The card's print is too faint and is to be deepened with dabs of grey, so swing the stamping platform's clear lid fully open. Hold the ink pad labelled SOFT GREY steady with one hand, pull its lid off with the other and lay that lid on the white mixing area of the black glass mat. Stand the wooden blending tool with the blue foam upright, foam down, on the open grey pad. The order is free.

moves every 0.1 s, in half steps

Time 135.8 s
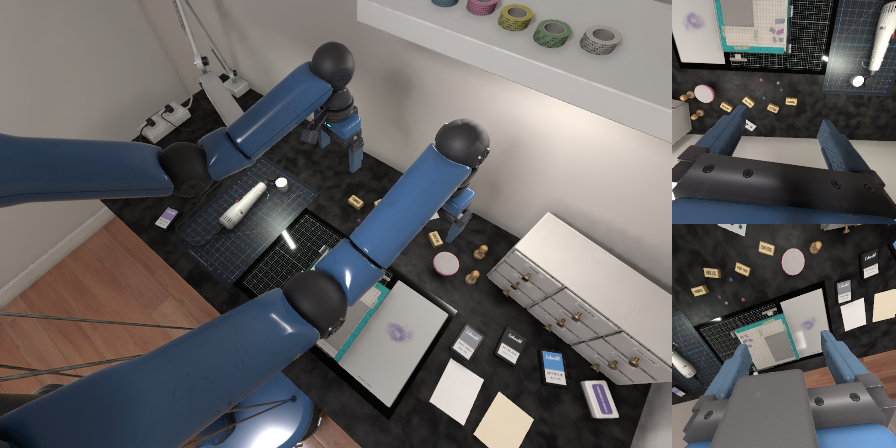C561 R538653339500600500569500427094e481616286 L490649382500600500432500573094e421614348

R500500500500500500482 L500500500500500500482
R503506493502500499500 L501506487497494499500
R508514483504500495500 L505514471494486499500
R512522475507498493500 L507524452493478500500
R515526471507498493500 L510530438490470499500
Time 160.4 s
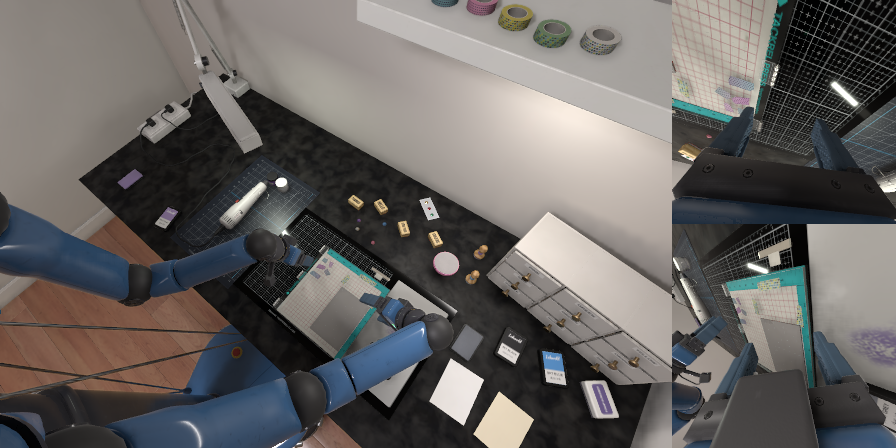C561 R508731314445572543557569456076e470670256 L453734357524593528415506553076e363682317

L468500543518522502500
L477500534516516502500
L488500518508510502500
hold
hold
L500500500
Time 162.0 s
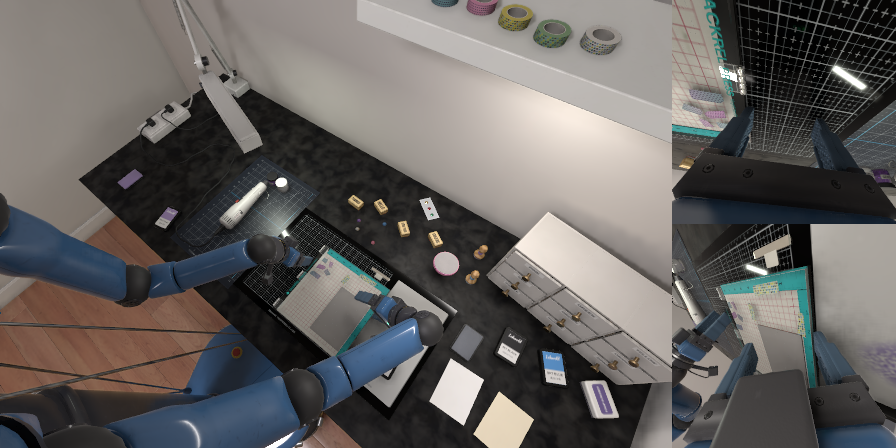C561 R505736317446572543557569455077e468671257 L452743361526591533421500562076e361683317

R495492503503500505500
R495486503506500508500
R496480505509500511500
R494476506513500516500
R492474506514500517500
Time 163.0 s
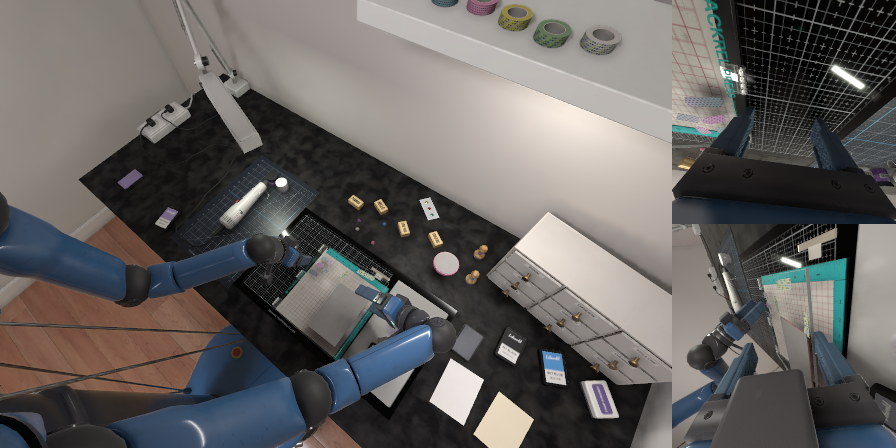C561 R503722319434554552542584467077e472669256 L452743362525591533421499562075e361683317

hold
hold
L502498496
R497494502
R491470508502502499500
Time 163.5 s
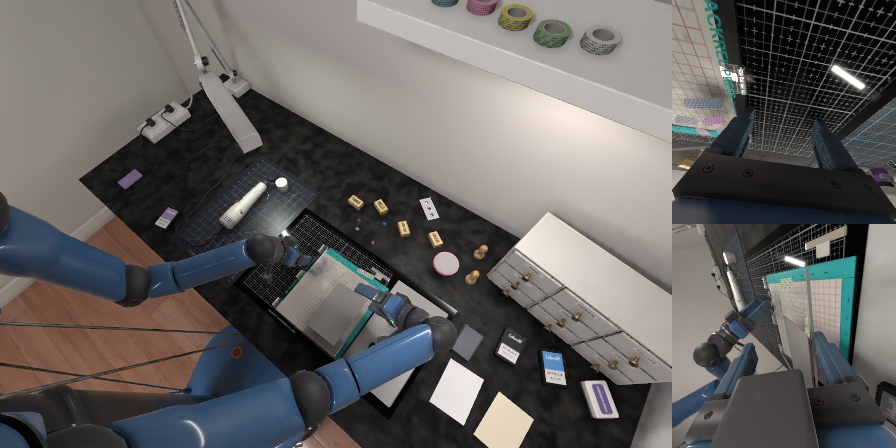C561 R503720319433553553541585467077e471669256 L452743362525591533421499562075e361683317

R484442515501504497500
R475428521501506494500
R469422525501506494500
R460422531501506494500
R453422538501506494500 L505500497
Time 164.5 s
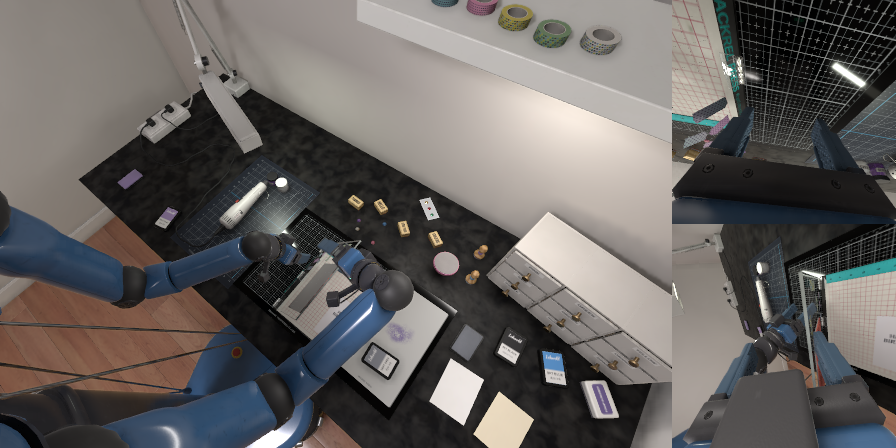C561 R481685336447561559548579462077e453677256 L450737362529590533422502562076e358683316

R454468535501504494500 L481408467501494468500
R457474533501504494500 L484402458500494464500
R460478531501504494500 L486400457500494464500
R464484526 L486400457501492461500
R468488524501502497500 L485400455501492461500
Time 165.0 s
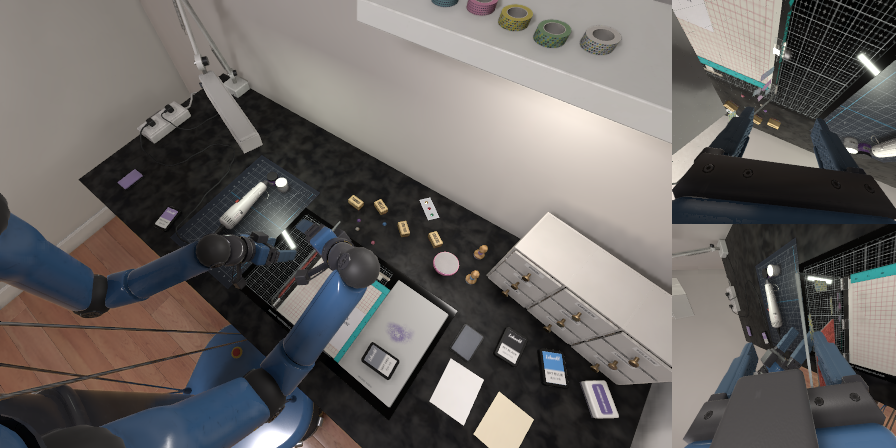C561 R470678345452564561551576460076e449678258 L445710351554576536422527557076e338682310

R473492520501502497500 L485398455501494461500
R478494517501502497500 L486398457502494463500
R484494513 L490398456501494466500
R488496510 L499402458500494471500
R491498508500502500500 L513422465500496481500
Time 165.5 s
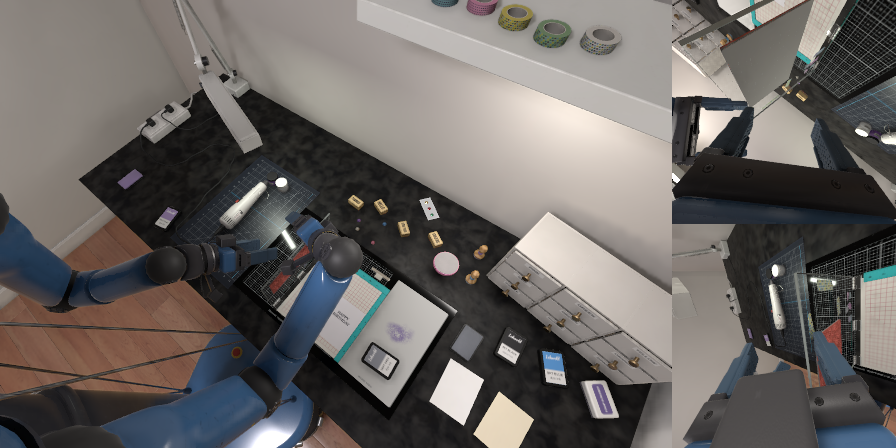C561 R464676350454564561552575460076e447678260 L442683339573555541432551553076e325678314

R494498506 L522446476
R498498501500500500500 L516472487
R500498500 L507490496
hold
hold
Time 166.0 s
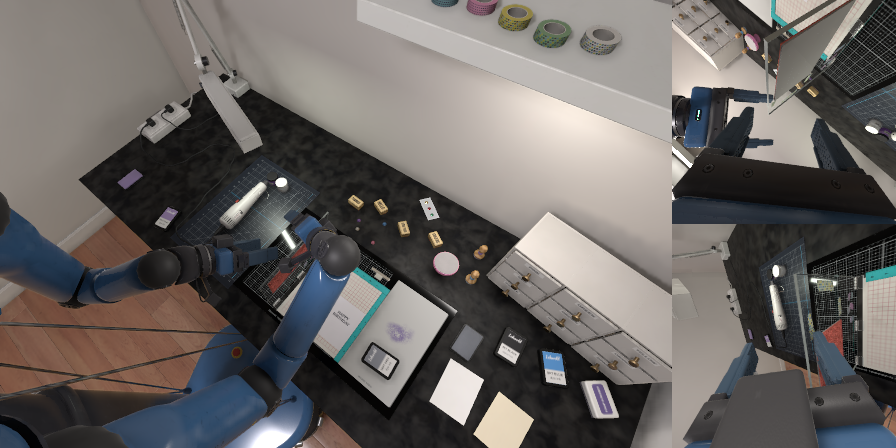C561 R463676350455565561552575459076e447678260 L445675336574553541433553552076e330680316

R498500501
hold
hold
R481498515501502497500 L506506506489508502500
R460496531501504494500 L509512513480514506500
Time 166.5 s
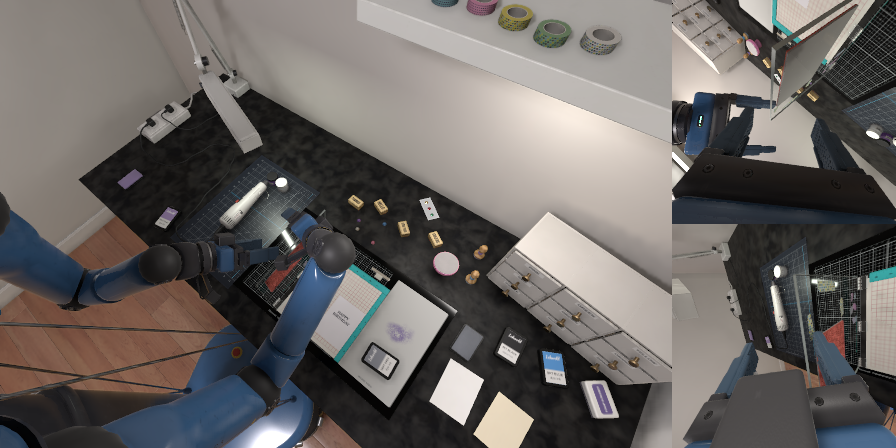C561 R460676353456565562553575459076e446678260 L446676337575556535434555552076e331680314

R452498536498504494500 L500512519476514507500
R453502538498504494500 L490512521477516505500
R455504537501504494500 L481514522479516504500
R455506534501504494500 L474518522479514504500
R458506530499504496500 L471518521479514504500
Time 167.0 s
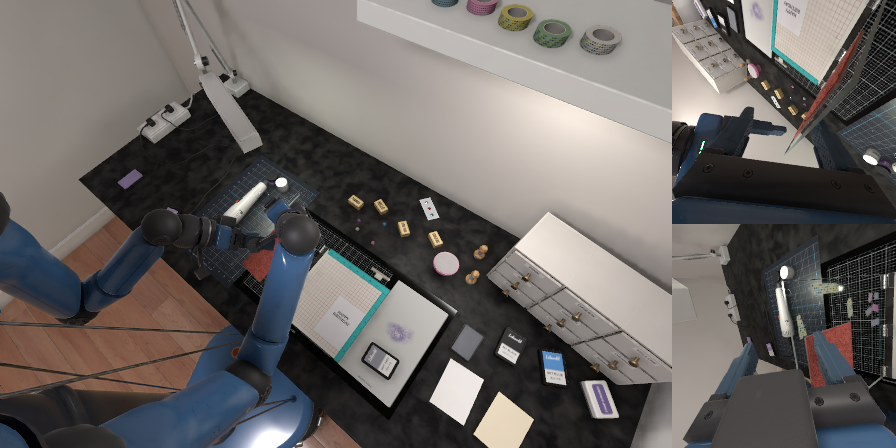C561 R448677363462568563555571457076e441678263 L442680343575565512439562548076e334680305

R468504524501502497500 L470518524479516504500
R493488500501502497500 L467522529479516504500
R524474475499504496500 L462526533479516504500
R565480467496508491500 L458532535479516504500
R594498472491512487500 L457536536481516503500
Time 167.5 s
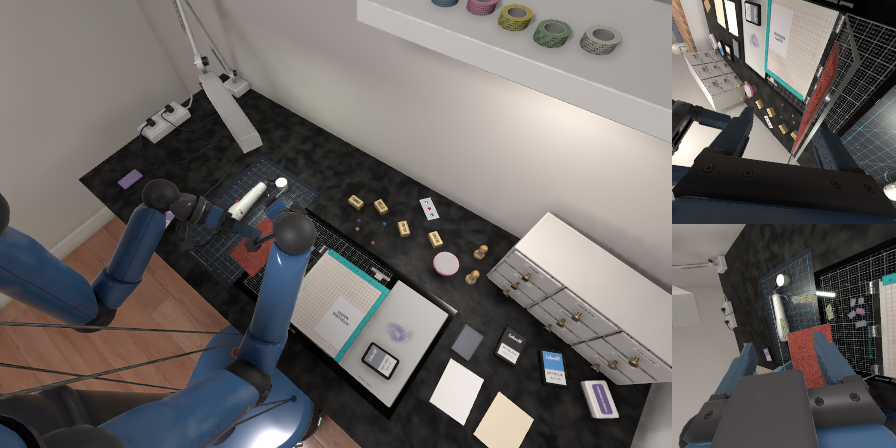C561 R454673360470571564557567452076e441678264 L431687352573567487444570545076e343681301

R606508476489516483500 L457538536481514500500
R610512478490518481500 L457544536482512498500
R610512478490518481500 L457548536485510495500
R610512478488518479500 L459552532487510494500
R609512476488518479500 L462556530488508496500
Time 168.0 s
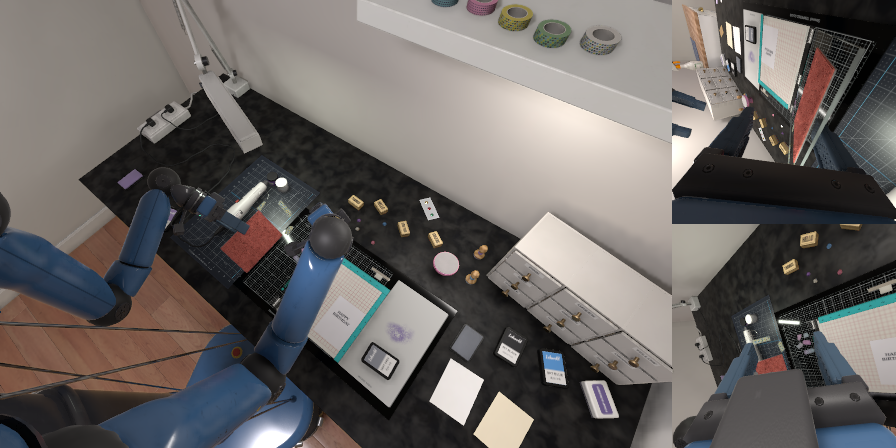C561 R484677353494581559558551437076e449675266 L419700361573561469452578539076e351682305

R609512476490518481500 L465558528489506498500
R610512478490518481500 L469560525492504498500
R610512478488518479500 L474562522496504501500
R609512476488520479500 L477562520
R609510476490518481500 L479560516501502504500
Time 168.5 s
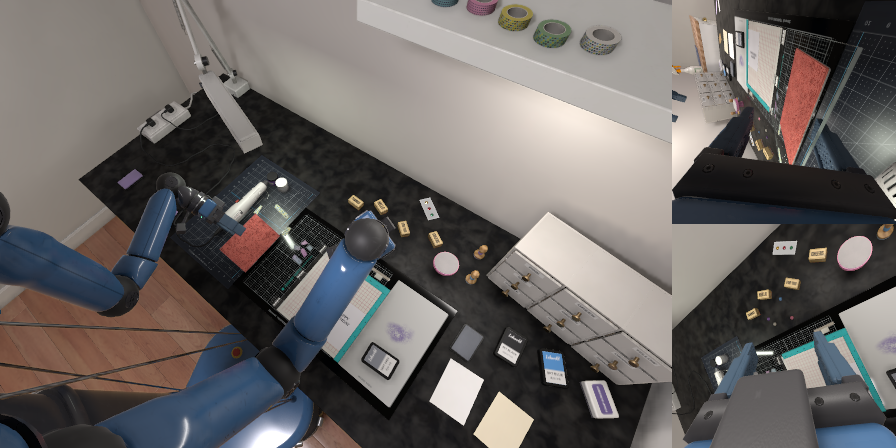C561 R515680347518585549554533422076e457672268 L411717368573558463454581536076e353683310

R609508476490518481500 L484556513504502509500
R609508476490518481500 L488554510508500512500
R609510476490518478500 L488550508513500516500
R609510476490518478500 L489546505515500519500
R608508475490518481500 L492542506517498522500
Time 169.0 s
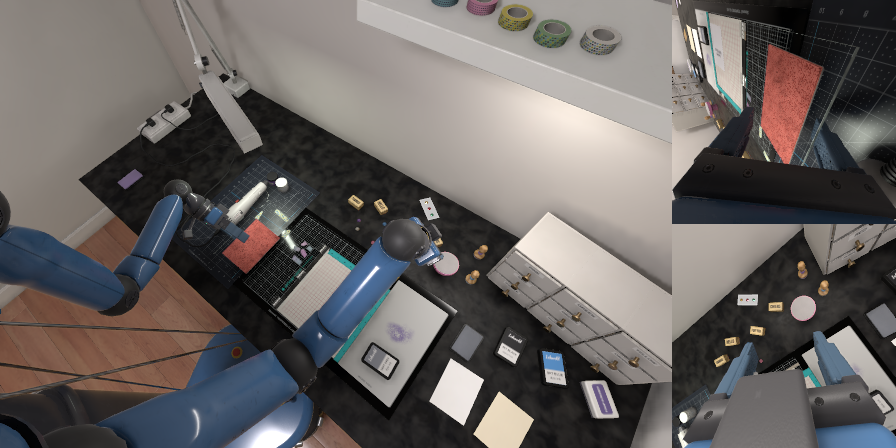C561 R545683340541584535545515412076e465667270 L408731370564570469444570544076e353683311

R608506475490518481500 L493538504521498525500
R608508475488518479500 L493530504523500528500
R606514478491518479500 L492524503523500528500
R594534486493514483500 L495520503523498528500
R574554497495508489500 L495516503523498528500
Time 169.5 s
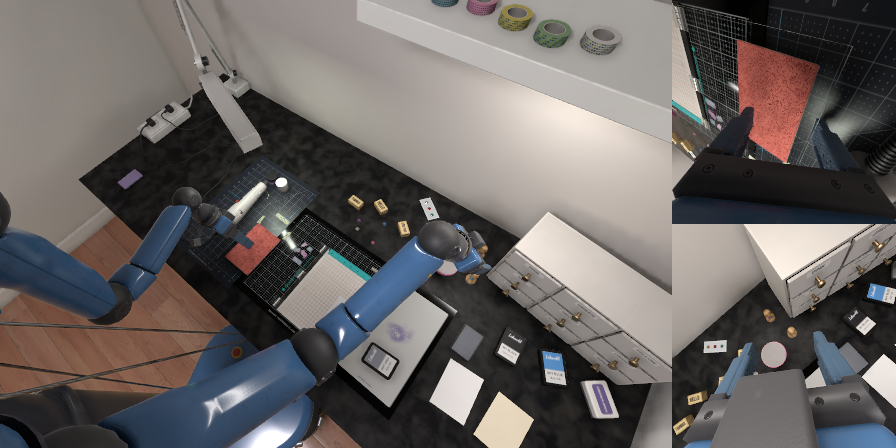C561 R573689335559578520532501405076e476659274 L406739371543589487429543556076e351683306

R550558503 L492512506523500528500
R529548507501502497500 L490504507521500525500
R512526507 L490478507514500515500
R501508504 L490454507
R497500502 L490438507501498502500
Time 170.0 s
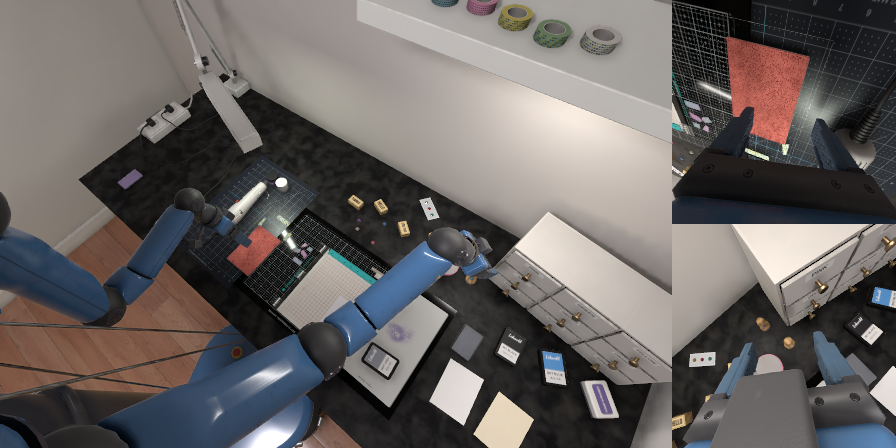C561 R579698335560577519531500405076e480655275 L404734373530595499424524560076e348682303

L492428506504498502500
L498418501509500506500
L504408495514500510500
L506404494519500514500
L507406493522500515500
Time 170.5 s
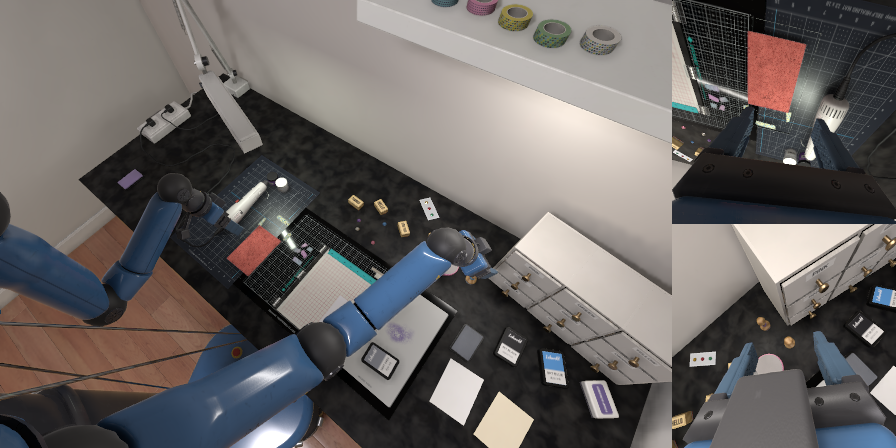C561 R579698335560577519531500405076e480655275 L404709373521597512422510562076e348682305

L507422493518500512500
L506444494513498508500
L502472496508500504500
hold
L500500500
hold
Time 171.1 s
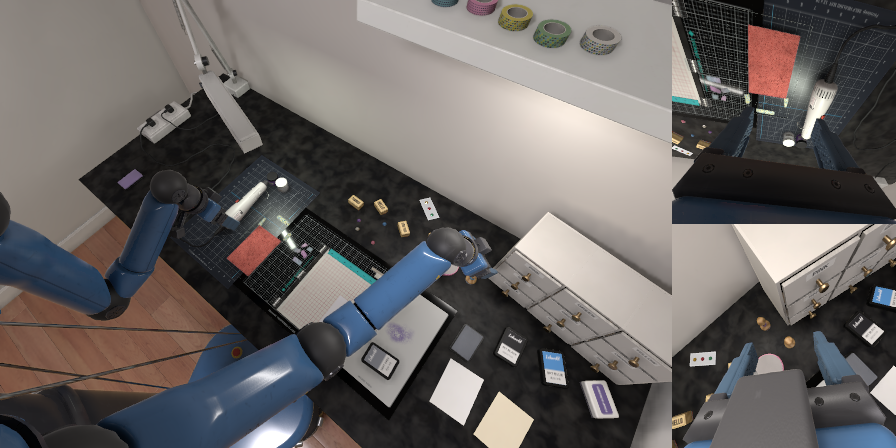C561 R578698336560577519531500405076e480655275 L405699372516597521422500562076e349683309

hold
R500508500e501508502 L500508500e501508502
R500522500e501522502 L500522500e501522502
R500536500e500534500 L500536500e500536500
R500546500e500540500 L500546500e498540497
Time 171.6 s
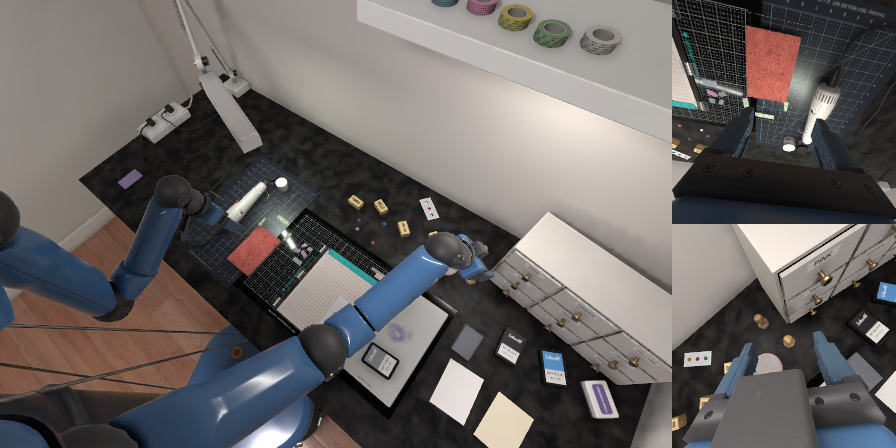C561 R578704335560578519531500405076e480660275 L405705372516597520422500562076e349687309

R500548500e500540500 L500550500e497540495
R500542500e500540500 L499544498e499540498
R500540500e500540500 L499540498e500540500
R500538500e500540500 L500538500e501540502
R500538500e500540500 L500538500e501540502
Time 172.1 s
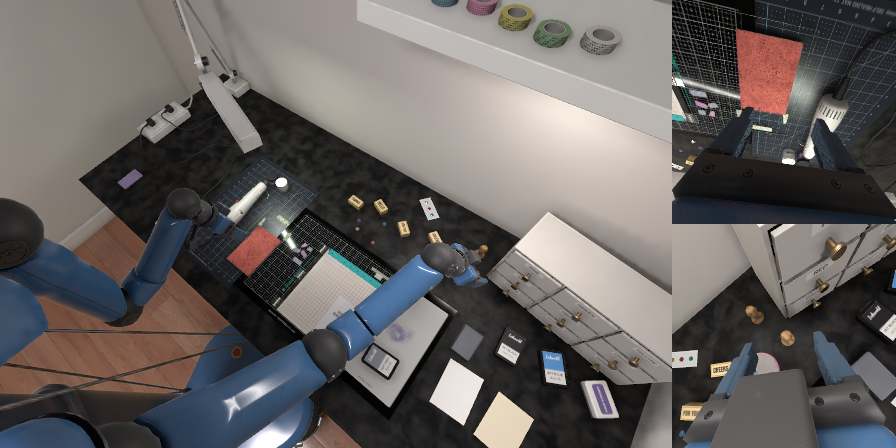C561 R579716336560577519531500405076e480671275 L405718372516597520422500562076e348698308

R500538500e500540500 L500538500e501540502
R499540498e500540500 L500540500e501540502
R499534498e500540500 L500534500e502540503
R500520500e501534502 L500520500e506536506
hold
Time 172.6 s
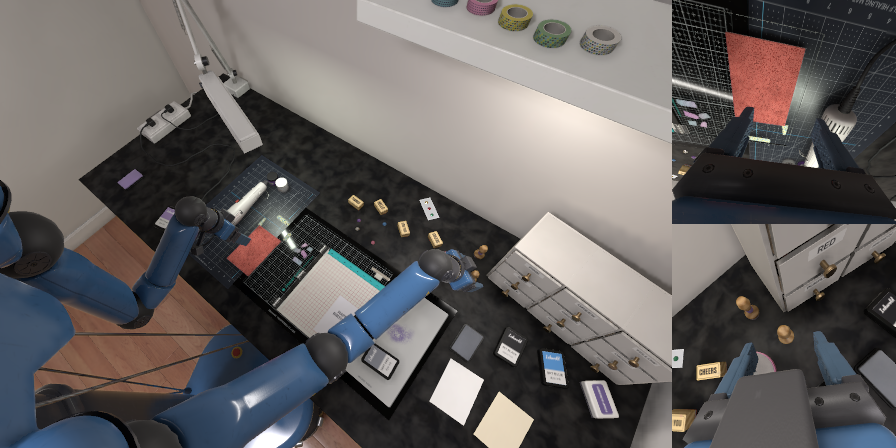C561 R579725336560577519531500405076e480682275 L405726372516597520422500562076e349709309

hold
hold
hold
hold
R508514502500500500470
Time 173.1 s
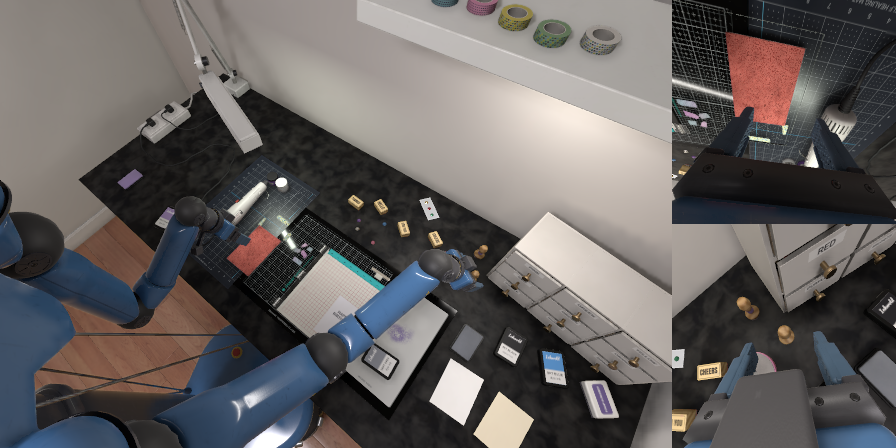C561 R579725336560577519531500405076e480682275 L405726372516597520422500562076e349709309

R518526505
R522526507
R520526506
R519524504
R518520505
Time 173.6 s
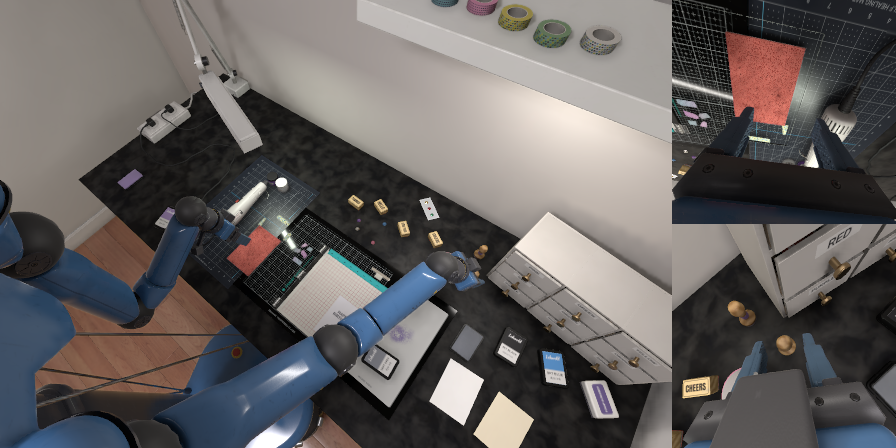C561 R584732337560577519531500405046e485675278 L405726372516597520422500562076e349709309

R516520506
R514518503
R507510500
hold
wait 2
R498500501500500500468
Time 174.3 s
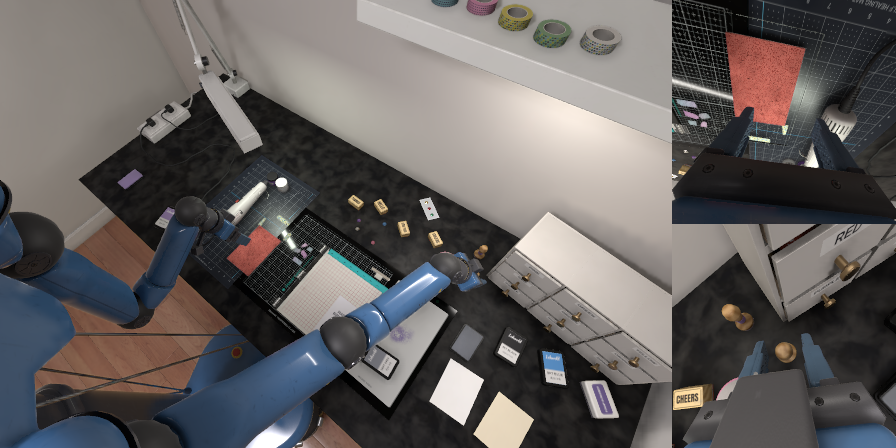C561 R587735338560577519531500405046e489668281 L405726372516597520422500562076e349709309

hold
hold
hold
hold
hold
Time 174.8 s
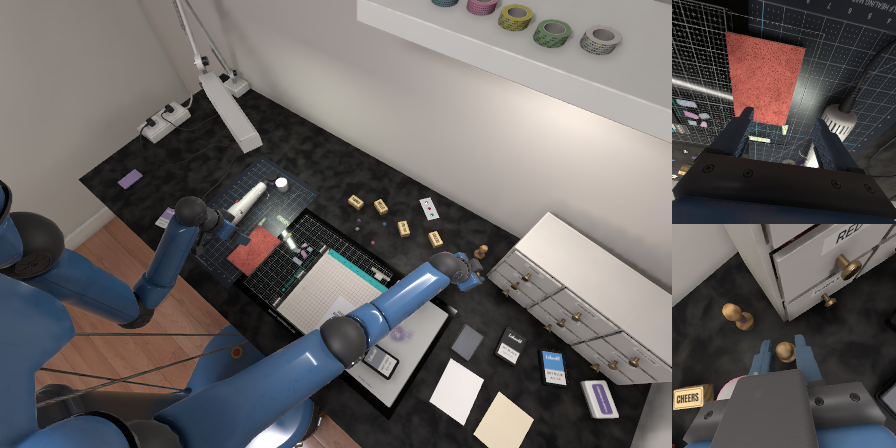C561 R587735338560577519531500405023e489668281 L405726372516597520422500562076e349709309

hold
hold
R500496500
R502476499500500500504
R501454497
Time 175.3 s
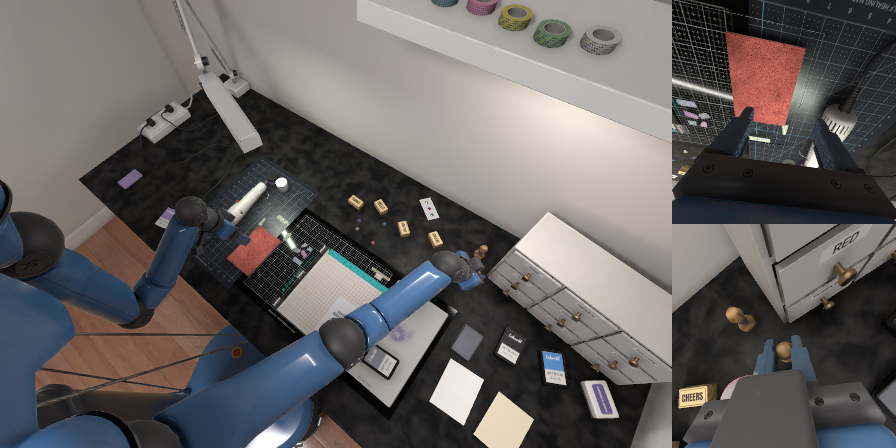C561 R587732338560577519531500405022e489669280 L405726372516597520422500562076e349709309

R497444488
R492446474
R484466443500498500500
R478486416500496500500
R477496400
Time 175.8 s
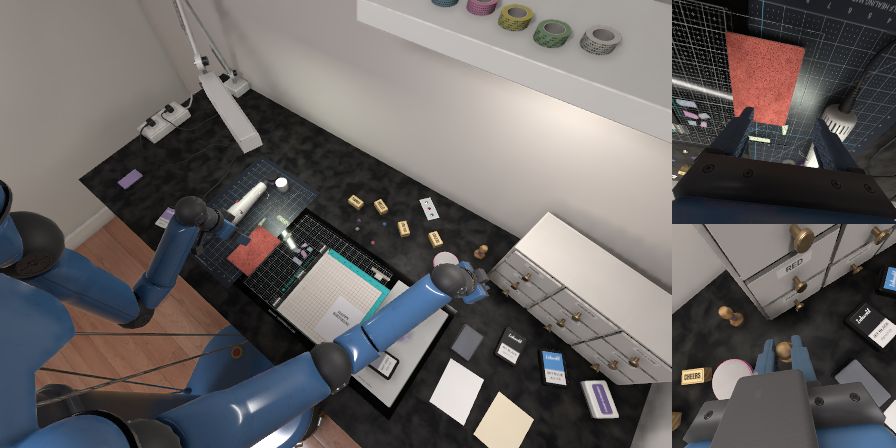C561 R583722324560577521533500405022e482683271 L405726372516597520422500562076e349709309

R475498397500498500500
R474502395498496501500
R473504398498496501500
R476504406500498500500
R480510419500498500500
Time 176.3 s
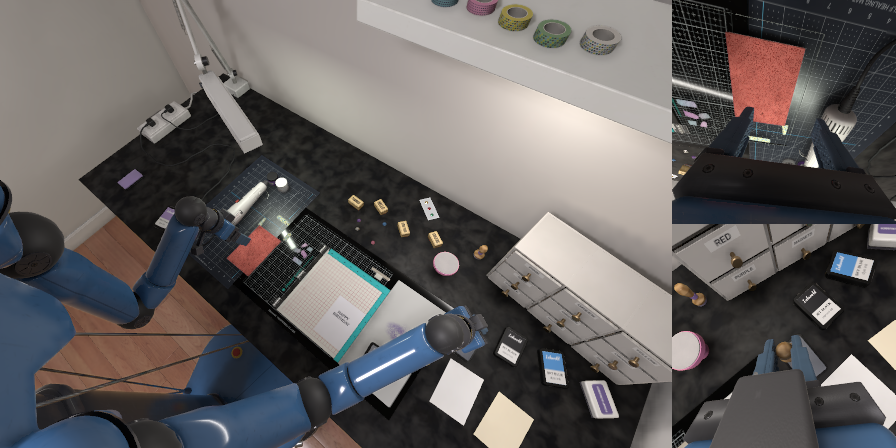C561 R576722297559578522535500406022e471697255 L405726372516597520422500562076e349709309

R489526447
R496540476
R498536494
R500524500
R500516500
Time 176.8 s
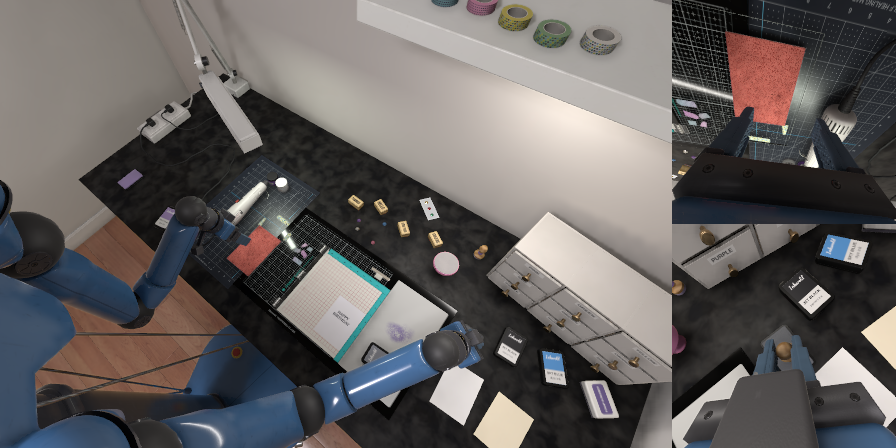C561 R575730292559578522536500407022e467699251 L405726372516597520422500562076e349709309

R500512500
hold
R498502501
hold
hold
R500502500500500500540
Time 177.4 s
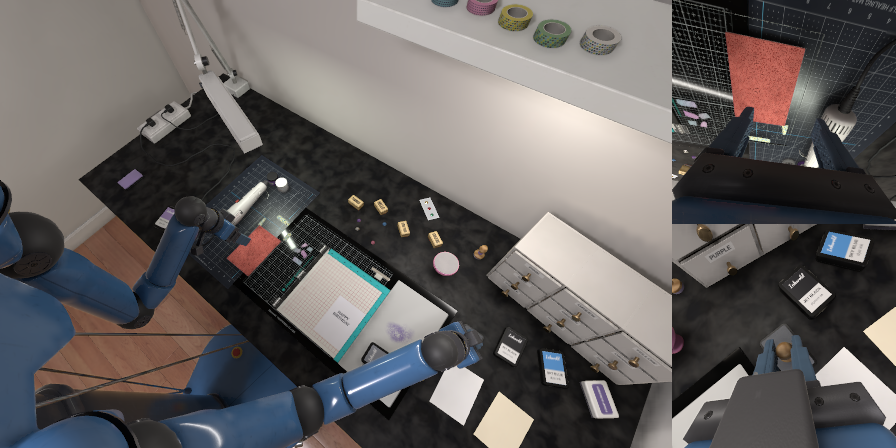C561 R575731292559577522535500407022e466700250 L405726372516597520422500562076e349709309

R500502500500500500540
R500502500500500500540
R500502500498500501540 L500500500
R502498499500500500533
R500498500
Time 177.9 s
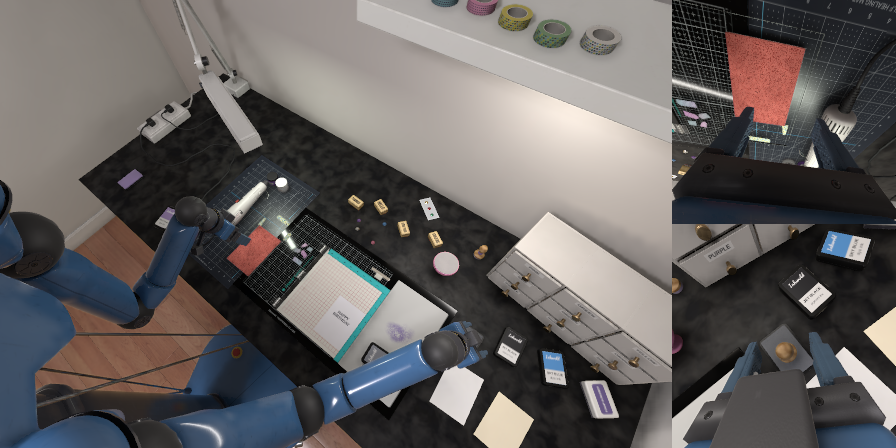C561 R575732292559578522535500407070e466700250 L405726372516597520422500562076e349709309

hold
hold
R499496498
R491486497
R481476493
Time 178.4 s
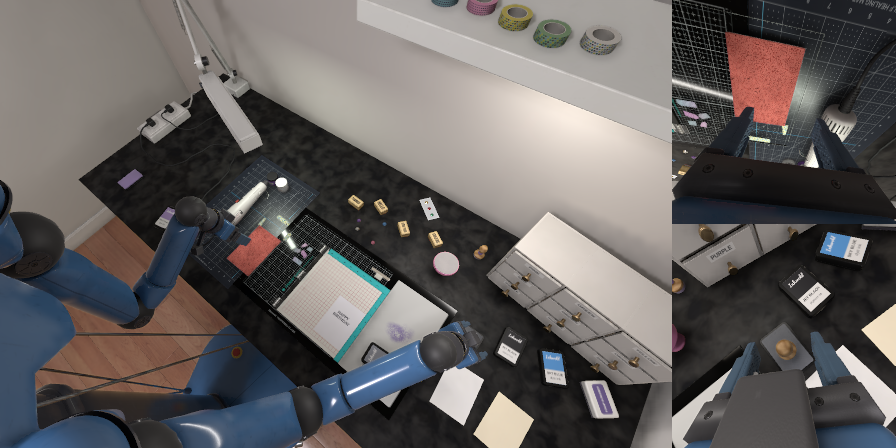C561 R573730291559577522535500407070e466700250 L405726372516597520422500562076e349709309

R477468491
R473464489
R467456486
R462450486
R468458488
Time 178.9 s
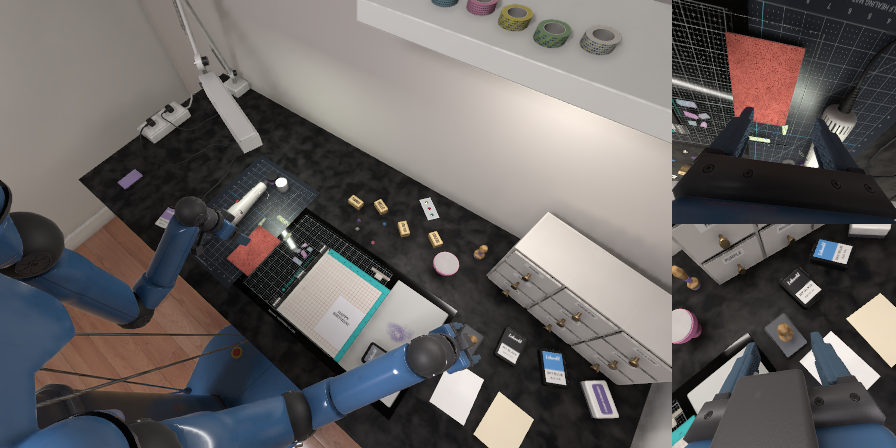C561 R565718288559577522536500407070e461702248 L405726372516597520422500562076e349709309

R475468490
R487482494
hold
hold
hold
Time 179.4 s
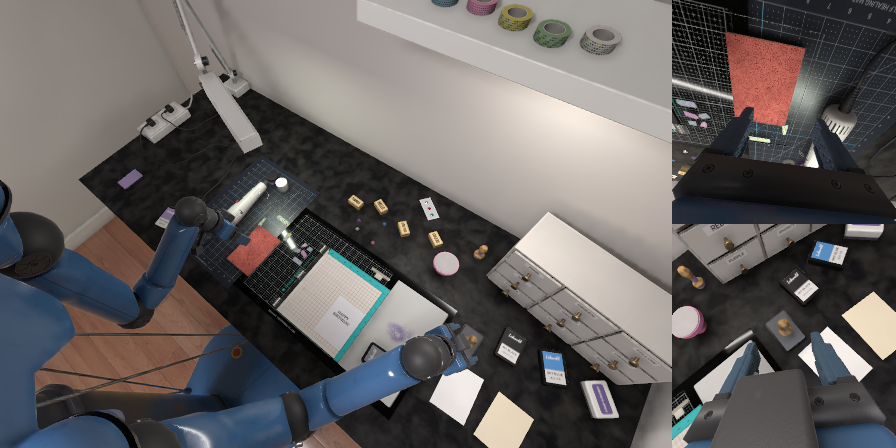C561 R562715287559577522536500407070e459703248 L405726372516597520422500562076e349709309

hold
hold
hold
hold
hold
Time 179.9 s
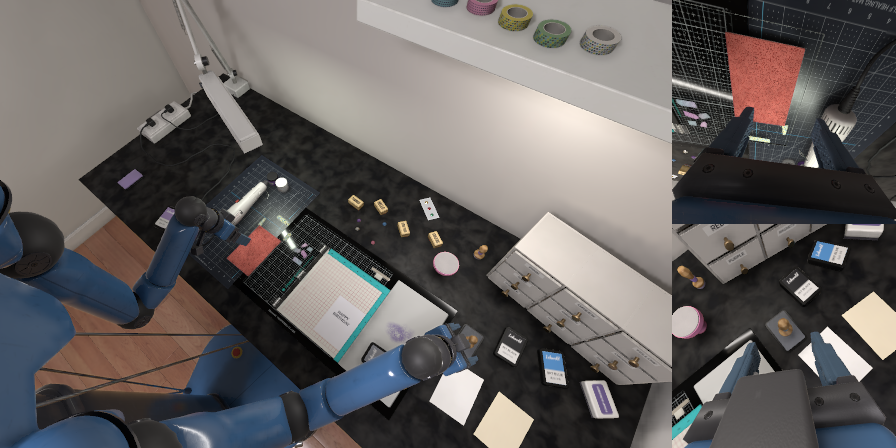C561 R562715287559577522536500407070e460703248 L405726372516597520422500562076e349709309

hold
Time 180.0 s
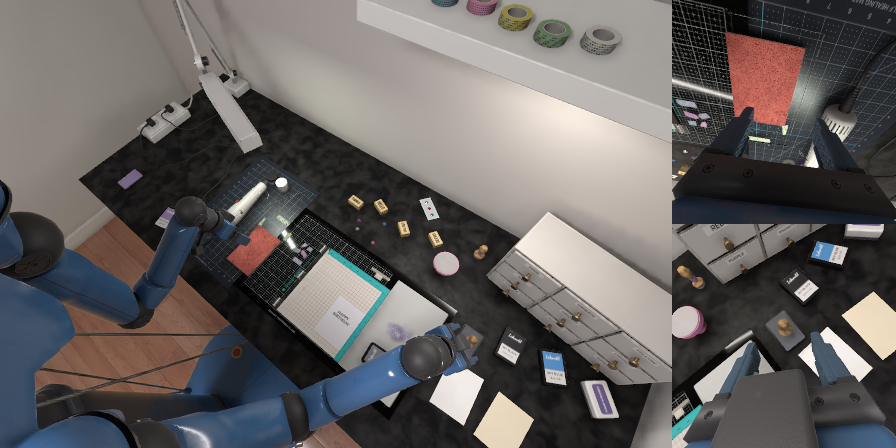C561 R562715287559577522536500407070e460703248 L405726372516597520422500562076e349709309

hold
hold
hold
hold
hold
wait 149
done
